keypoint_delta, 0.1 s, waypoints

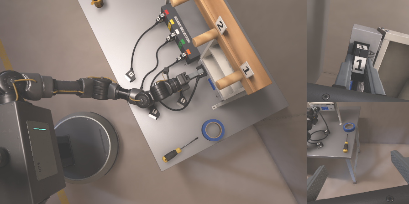R -156 751 -402, 70 51 49, 63 -12 -77, 110. L 222 996 293, 89 0 45, 0 -100 0, 19. Base. Camera 1963, 1 99 15, 100 -1 0

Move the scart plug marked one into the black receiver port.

R499500500500499500500499500 L499500500502485497501515498 B500500500
